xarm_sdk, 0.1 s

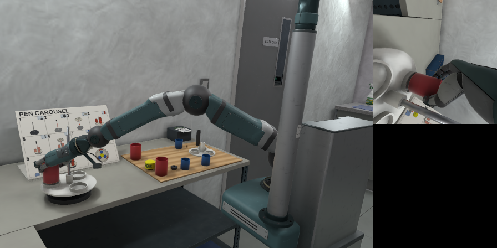R 601 607 123, 78 8 -62, -11 99 0, 50, tips 16 15 124, 21 80 125, 4 81 125. Camera -502 788 564, 80 -55 -24, -55 -83 7
arm.set_servo_cartesian([601.0, 607.1, 122.7, 179.9, 51.8, -173.9])
arm.set_gripper_position(445)
arm.move_thumb(15.5, 15.3, 124.3)
arm.move_index(21.2, 80.3, 125.0)
arm.move_middle(4.1, 80.8, 125.4)

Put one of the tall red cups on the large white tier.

arm.set_servo_cartesian([602.8, 606.6, 120.6, 179.9, 52.4, -173.9])
arm.set_gripper_position(316)
arm.move_thumb(16.2, 25.1, 123.1)
arm.move_index(21.1, 74.5, 124.5)
arm.move_middle(4.1, 76.5, 124.8)
